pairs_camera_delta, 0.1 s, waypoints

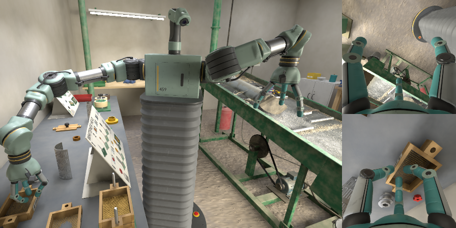R -516 296 676, -4 94 33, -93 9 -34, 23, tips 0 -20 146, 17 10 145, -17 10 145. L 410 -28 703, -3 94 33, -99 -7 10, 142, tips 0 82 147, 71 -41 147, -71 -41 147. Base. Camera 572, 3 -94 -33

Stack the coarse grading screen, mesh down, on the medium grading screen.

R: position x=+0 y=+29 z=+10 rotation rx=+0.2 ry=-0.3 rz=-0.4 grip=-5 thumb thumb_x=+0 thumb_y=+3 thumb_z=+1 index index_x=-1 index_y=-1 index_z=+2 middle middle_x=+2 middle_y=-1 middle_z=+2 | L: position x=+0 y=+0 z=+0 rotation rx=+0.0 ry=+0.0 rz=+0.1 | base forward=+0 left=+0 turn_left=+0.0
